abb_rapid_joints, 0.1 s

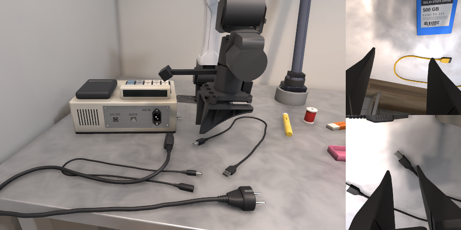R joints 11 7 114 63 94 -96, 348 -298 54, -4 -7 -100, -95 -29 6, 37. L joints 0 22 80 75 88 1, 396 296 112, 4 -4 -100, -2 100 -4, 75. Camera 818 -288 301, -89 -14 -43, -16 99 2
T_ROB_R: MoveAbsJ [11.3,6.6,113.7,63.0,93.6,-95.6], vmax, fine, tool0;
T_ROB_R: g_MoveTo 36.5;
T_ROB_L: MoveAbsJ [-0.5,21.5,80.5,75.5,87.9,0.7], vmax, fine, tool0;
T_ROB_L: g_MoveTo 75.0;

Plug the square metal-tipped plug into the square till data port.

T_ROB_R: MoveAbsJ [11.2,2.1,118.9,60.1,91.5,-108.6], vmax, fine, tool0;
T_ROB_R: g_MoveTo 33.5;
